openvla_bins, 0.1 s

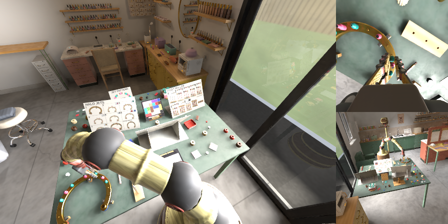R -476 396 802, -1 70 72, 40 -65 64, 15. Base. Camera 950, 1 -70 -72

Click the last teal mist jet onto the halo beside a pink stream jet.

127 132 131 128 128 128 0 128 128 128
